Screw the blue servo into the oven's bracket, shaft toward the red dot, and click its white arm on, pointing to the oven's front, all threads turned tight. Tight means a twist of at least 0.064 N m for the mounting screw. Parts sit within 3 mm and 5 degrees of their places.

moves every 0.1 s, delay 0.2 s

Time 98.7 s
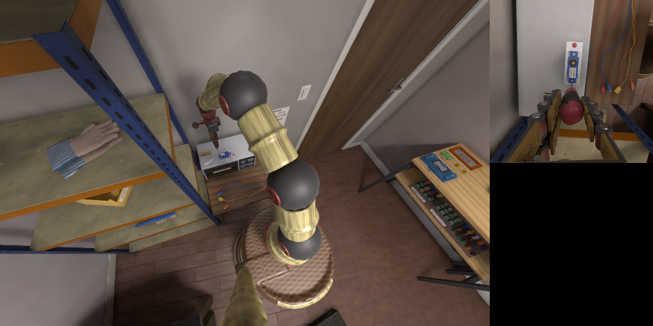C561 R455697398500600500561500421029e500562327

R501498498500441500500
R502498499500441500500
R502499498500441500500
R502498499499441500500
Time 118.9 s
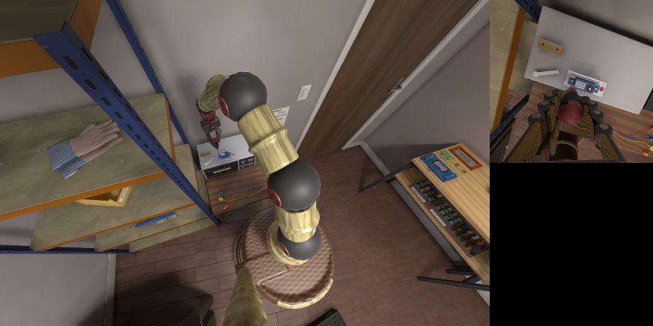C561 R455697397500600500561500579029e501563327

R502498498500441500500
R502498499500441500500
R502498499500441500500
R502498499499441500500
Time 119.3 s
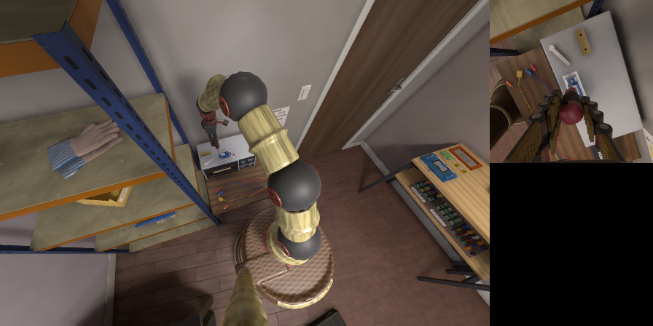C561 R456697397500600501480499598029e501562326

R502498499499441501500
R502498499500443501500
R502498499500455501500
R502498499500470500500
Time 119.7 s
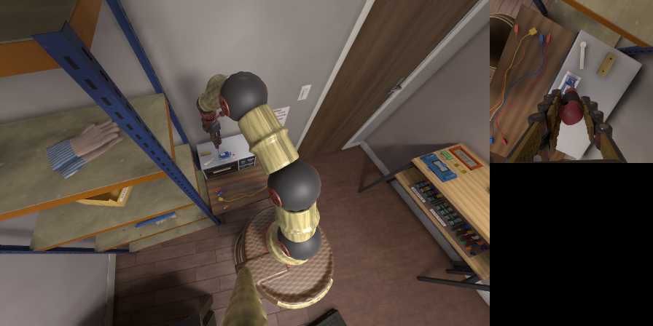C561 R456697397499600500413500549029e501562327

R501498499500485500500
hold
R501498499500499500500
hold
